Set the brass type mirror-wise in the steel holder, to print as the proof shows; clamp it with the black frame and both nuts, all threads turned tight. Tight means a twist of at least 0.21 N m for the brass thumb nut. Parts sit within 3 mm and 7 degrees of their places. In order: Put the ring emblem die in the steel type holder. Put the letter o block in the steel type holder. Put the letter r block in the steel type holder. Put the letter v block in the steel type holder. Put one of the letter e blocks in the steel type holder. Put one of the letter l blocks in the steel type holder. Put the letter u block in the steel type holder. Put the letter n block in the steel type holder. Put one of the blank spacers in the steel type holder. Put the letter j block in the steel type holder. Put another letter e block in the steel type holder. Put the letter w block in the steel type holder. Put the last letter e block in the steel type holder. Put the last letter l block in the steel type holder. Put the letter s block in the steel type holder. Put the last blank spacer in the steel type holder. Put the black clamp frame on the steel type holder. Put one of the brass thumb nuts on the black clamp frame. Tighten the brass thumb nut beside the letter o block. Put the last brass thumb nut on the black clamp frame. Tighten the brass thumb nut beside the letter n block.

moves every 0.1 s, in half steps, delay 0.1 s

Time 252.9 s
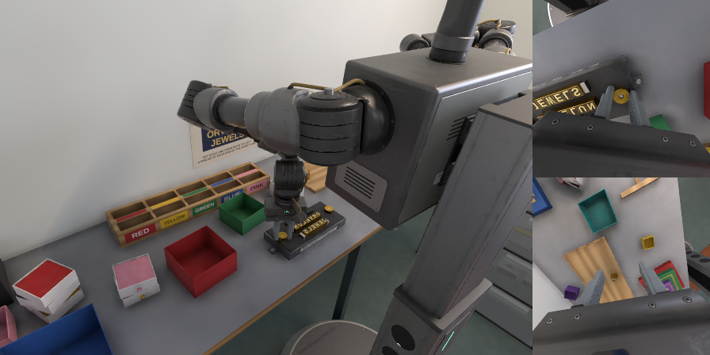C534 R626634538500600500550500414060e682548526 L518671422500600500400500507026e464580438

L501500501500630500500
L501500501500630500500
L501500501500630500500e500500500
L501500501500630500500e504484510
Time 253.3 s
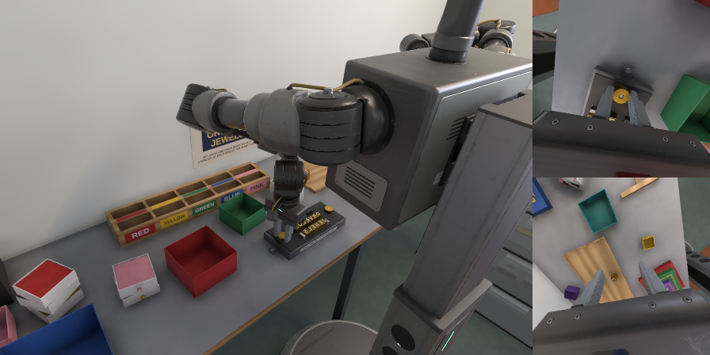C534 R625634538500600500550500414060e682548526 L518671422500600500441500580026e463581437

L501500501500630500500
L501500501500630500500e501498501
L501500501500630500500
L503500500500630500500
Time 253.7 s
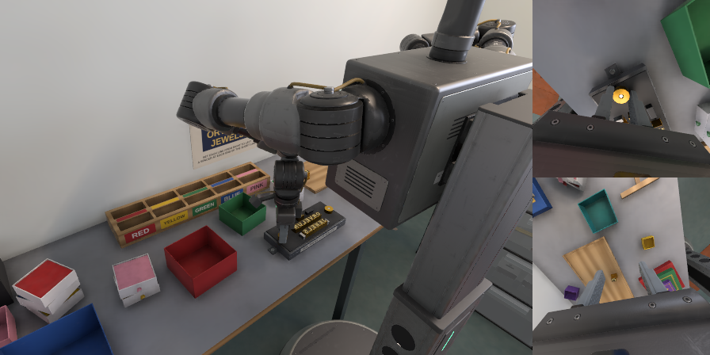C534 R626634538500600500550500414060e682548526 L518671422500600500512500599026e463580438

L503500500500622500500e496508496
L503500500500602500500
L503500500500574500500
L503500500500540500500
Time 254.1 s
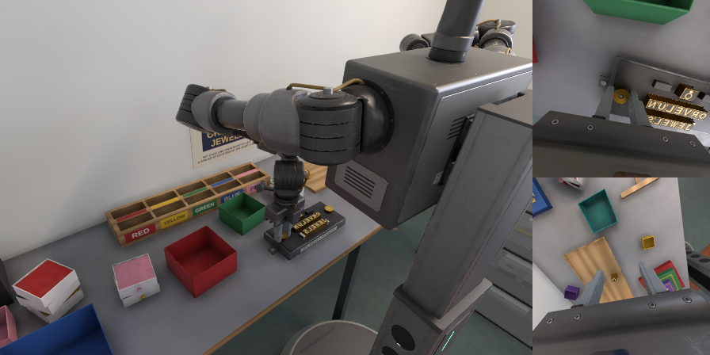C534 R625634538500600500550500414060e682548526 L518671423500600500583500556026e463582437

hold
hold
hold
L501500499500500500510
L501500499500500500507
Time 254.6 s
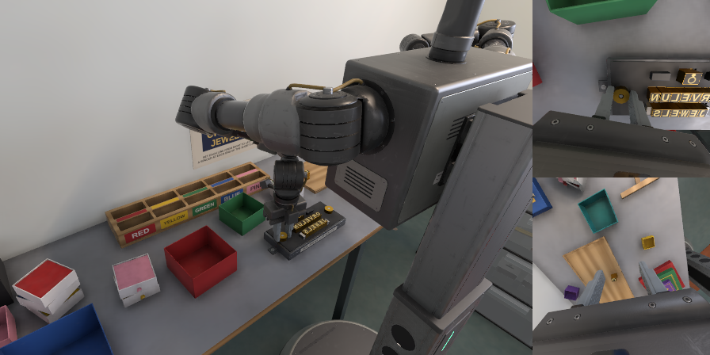C534 R625634538500600500550500414060e682548526 L518671423500600500589500546026e463582437

hold
hold
L500500500500490500500
L500500500500466500500
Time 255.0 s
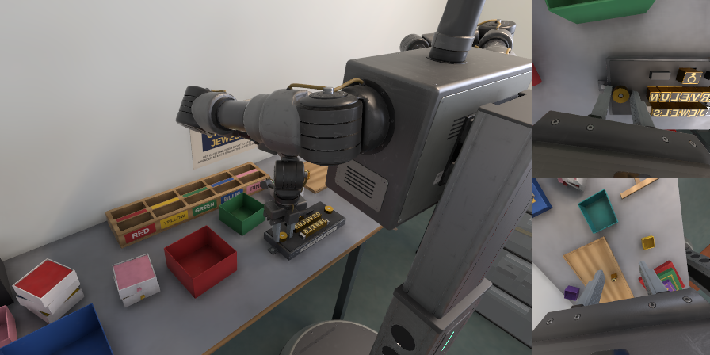C534 R626634538500600500550500414060e682548526 L519671422500600500589500546033e463582437

L499500501500434500500
L500500500500404500500e501490507
L500500500500384500500
L500500500500376500500
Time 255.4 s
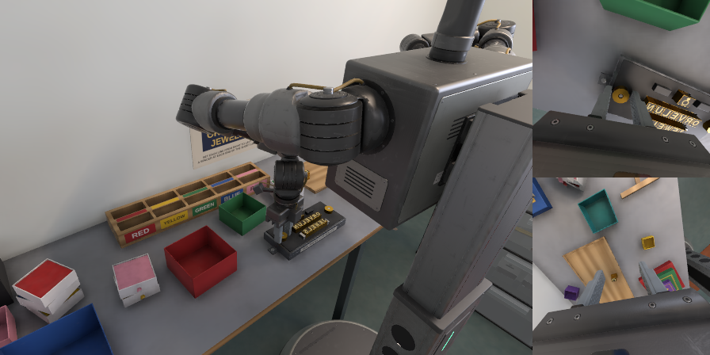C534 R626634538500600500550500414060e682548526 L518671423500600500558500582033e463581437

L500500500500372500500e501490507
L499500499500370500500
L499498499500372500500
L500498500500372500500e506488508
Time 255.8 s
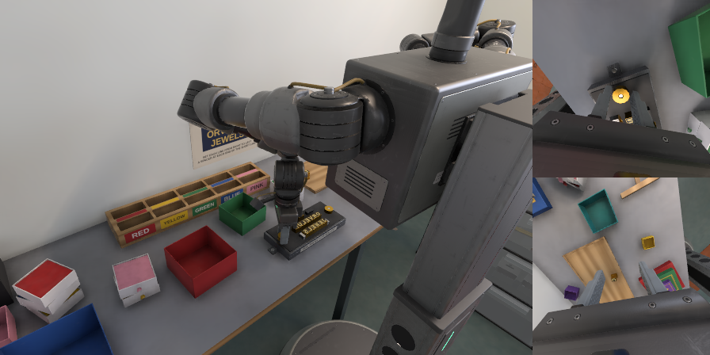C534 R626634538500600500550500414060e682548526 L518671423500600500467500595033e464579439

L500500500500372500500
L500500500500372500500
L501500499500372500500e504492507
L501500499500370500500
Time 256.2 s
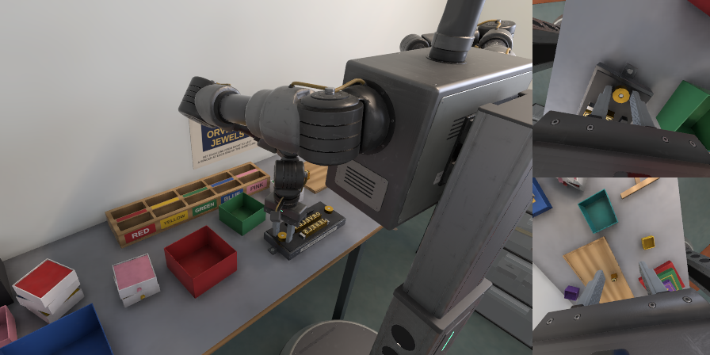C534 R626634538500600500550500414060e682548526 L518671423500600500407500538033e465577440

L500500500500372500500
L500500500500372500500e506488508
L500500500500372500500
L500500500500372500500e499506496
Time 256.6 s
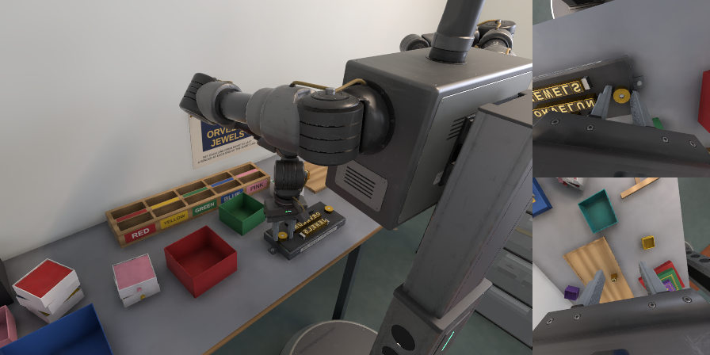C534 R626634538500600500550500414060e682548526 L518671423500600500411500455033e466575442

L500500500500372500500
L499500499500372500500
L499500499500372500500
L500498500500372500500
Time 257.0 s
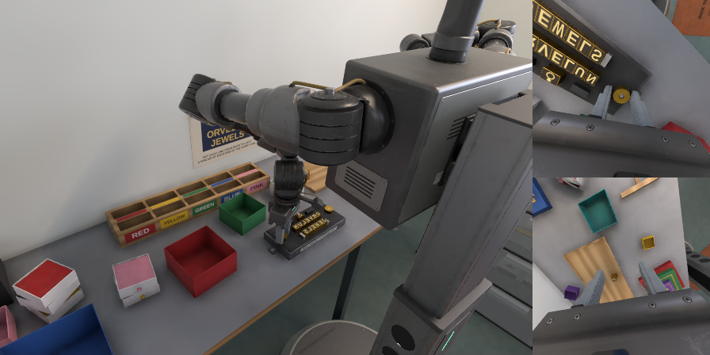C534 R626634538500600500550500414060e682548526 L518671423500600500475500403033e465576441

L500500500500380500500
L500500500500400500500
L500500500500428500487
L500500500500462500500
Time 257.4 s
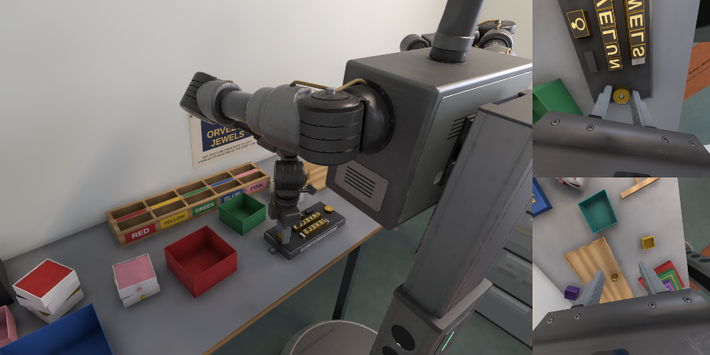C534 R626634539500600500550500414060e682548526 L518671423500600500536500407033e466576441

L501500499500486500500
hold
L500500500500510500500
L500500500500534500493
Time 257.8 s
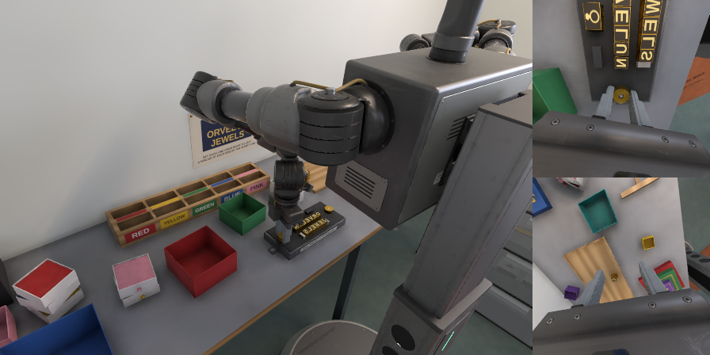C534 R626634538500600500550500414060e682548526 L518671423500600500546500411026e466575441

L500500500500564500504e500500500
L500500500500596500500
L500500500500616500500
L500500500500626500500
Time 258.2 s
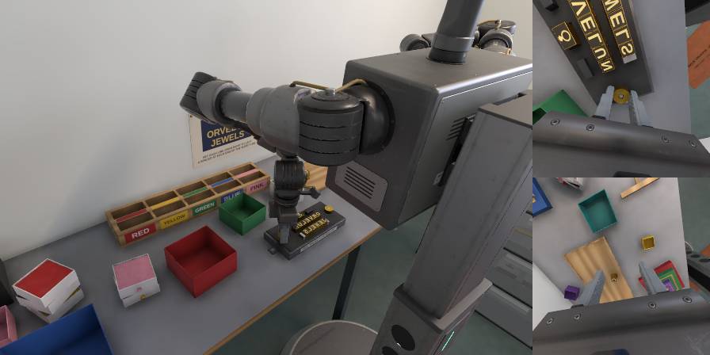C534 R626634538500600500550500414060e682548526 L518671422500600500491500400026e465576441

L500500500500628500500
L500500500500628500500e499506496
L500500500500628500500
L501500501500628500500
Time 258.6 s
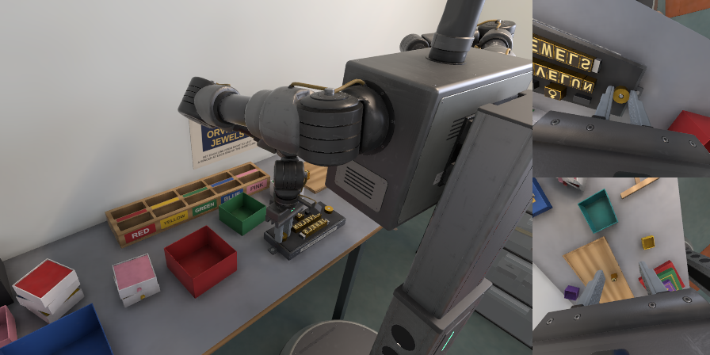C534 R626634538500600500550500414060e682548526 L518671422500600500419500441026e464578440

L501500501500630500500
L501500501500630500500e499508496
L501500501500628500500
L501500501500628500500
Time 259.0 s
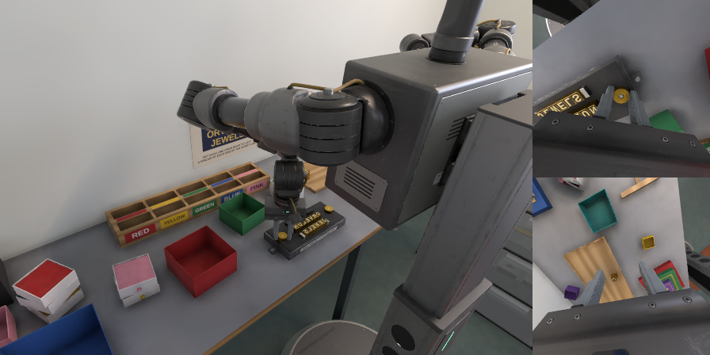C534 R625634538500600500550500414060e682548526 L518671422500600500403500522026e464580438

L501500501500628500500e497506497
L501500501501628499500
L501500501501620499500
L501500501500602500500
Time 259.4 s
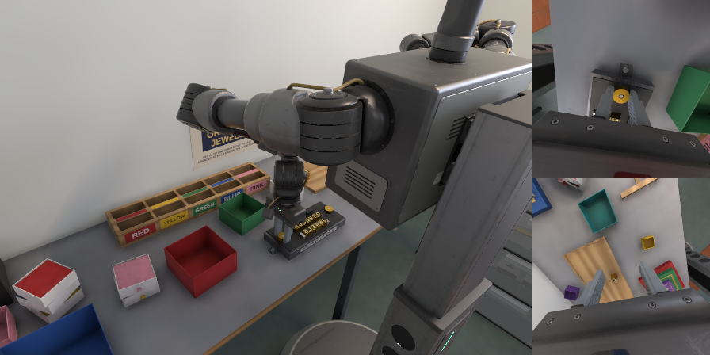C534 R626634538500600500550500414060e682548526 L518671422500600500443500582026e463581438

L501500501500578500500e503498503
L501500501500560500500e507482513
L501500501500552500500
L501500501500548500500e501490507
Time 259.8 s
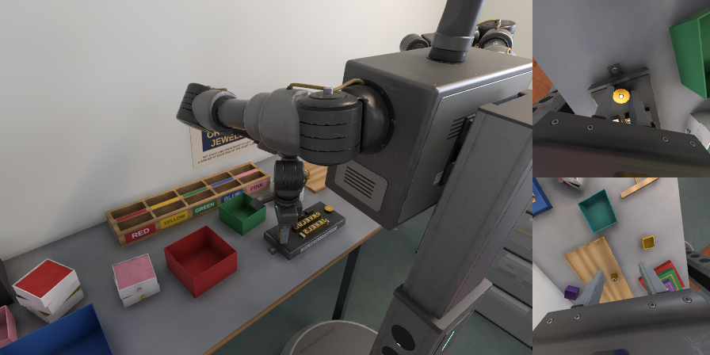C534 R626634538500600500550500414060e682548526 L518671422500600500491500600026e463581438

L501500501500546500500
L501500501500548500500
L501500501500548500500
L501500501501548499500
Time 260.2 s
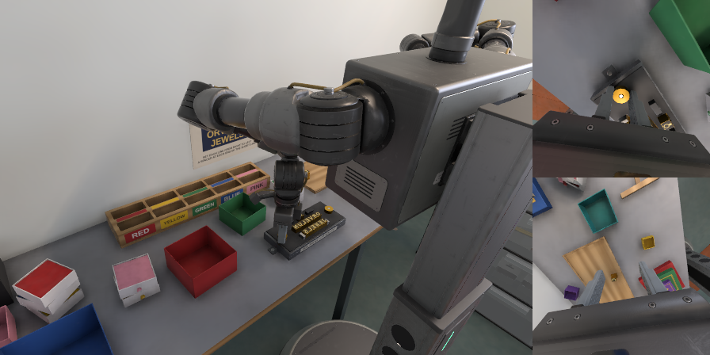C534 R626634538500600500550500414060e682548526 L519671422500600500525500597027e464580439

L500500500501544499500
L499500501500534500500
L499500501500524500500
L501500501500518500500
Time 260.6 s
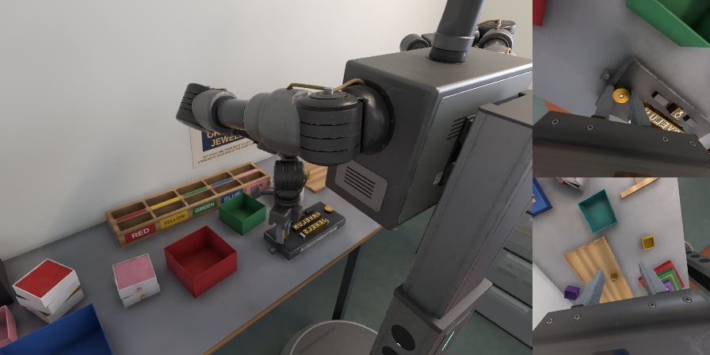C534 R626634538500600500550500414060e682548526 L518671422500600500546500589027e463581438

L501500501500516500500
L501500501500516500500
L500500500500520500500e500496503
L501500501500530500500
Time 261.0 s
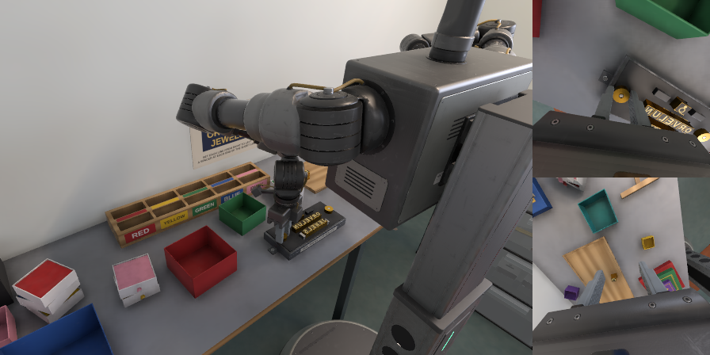C534 R626634538500600500550500414060e682548526 L518671422500600500555500583027e463581437

L501500501500534500500
L501500501500526500500
hold
hold
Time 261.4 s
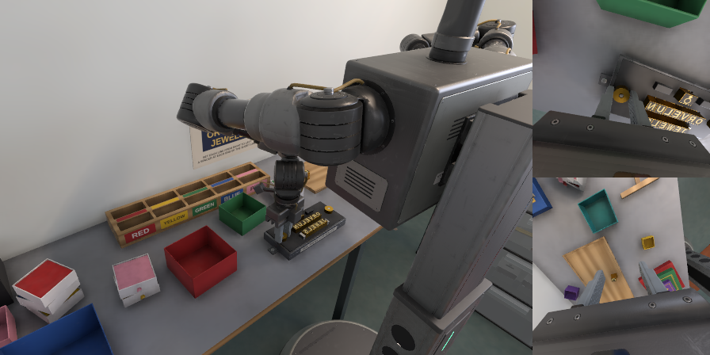C534 R626634538500600500550500414060e682548526 L519671422500600499569500573027e463581438

L500500503501502499510
L500500503501500499507
hold
L500500500500500500500
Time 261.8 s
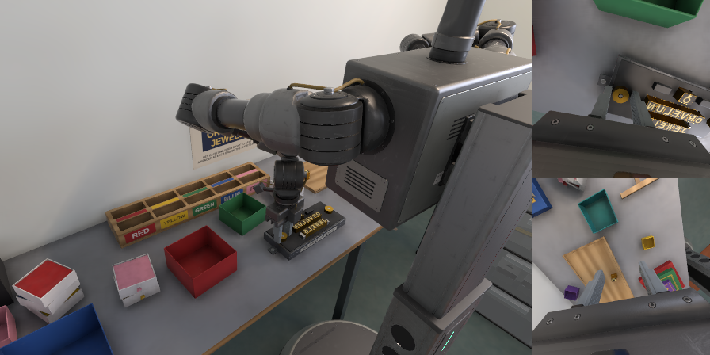C534 R626634538500600500550500414060e682548526 L518671423500600500569500572034e463581437

hold
L500494497
L500486497
L499474501
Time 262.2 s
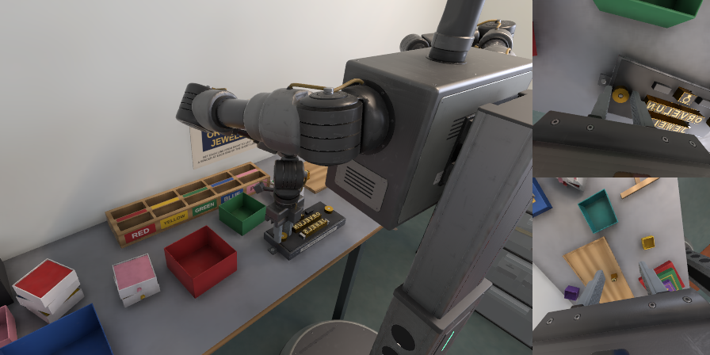C534 R626634538500600500550500414060e682548526 L518671423500600500569500572034e463581438

L496464507500500500536
L486452517
L475444526
L464436537
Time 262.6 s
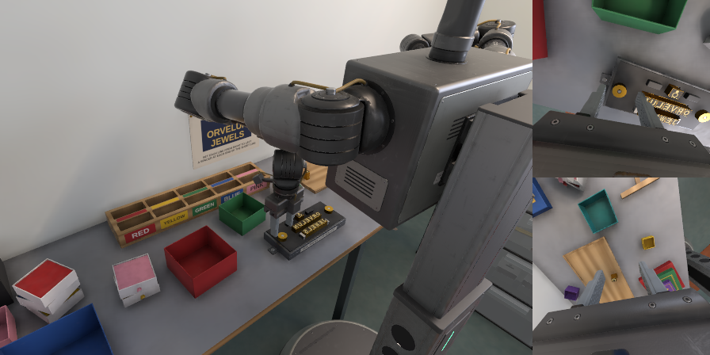C534 R626634539500600500550500414060e682548526 L516662425500600500569500572068e461570438

L455432546e456406465
L448430556
L441428563
L441434560
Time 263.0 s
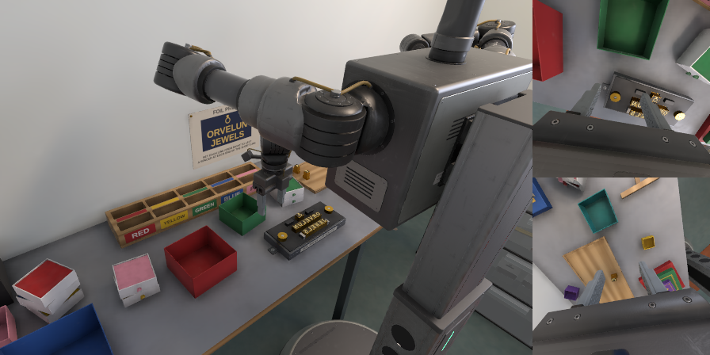C534 R626634538500600500550500414060e682548526 L508650434500600500569500572070e455557432

L444444554
L458460540
L473472530
L487484516
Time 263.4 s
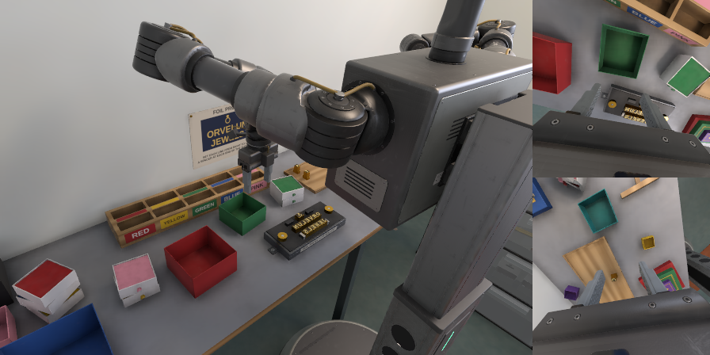C534 R625634538500600500550500414060e682548526 L498640443501600500569500572070e448545422

hold
hold
hold
hold
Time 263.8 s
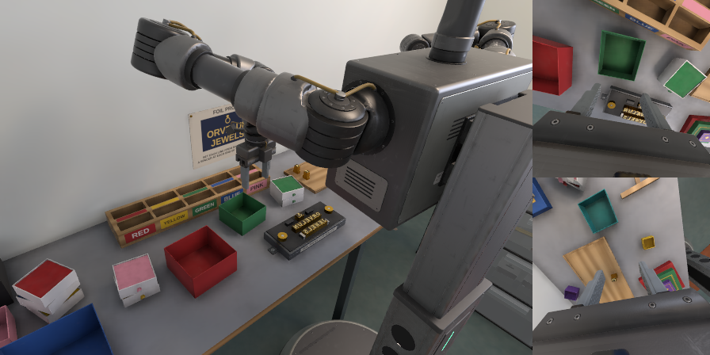C534 R626634538500600500550500414060e682548526 L497638445500600500569500572070e448544421

hold
L500500500
hold
hold
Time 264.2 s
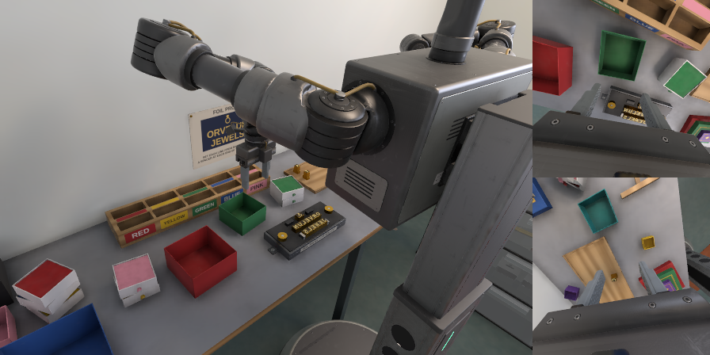C534 R626634538500600500550500414060e682548526 L497638445500600500569500572070e448544421

hold
hold
hold
hold
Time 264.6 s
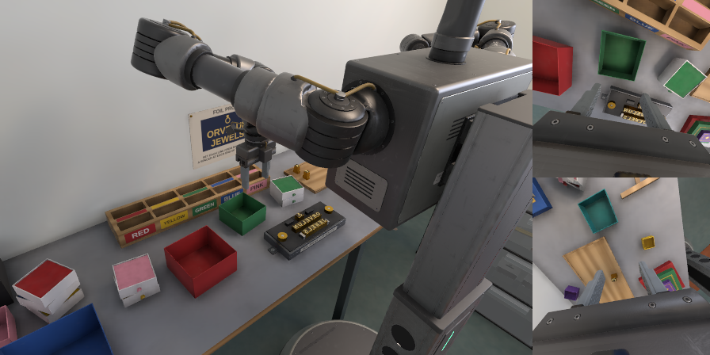C534 R626634538500600500550500414060e682548526 L497638445500600500569500572070e448544421

done
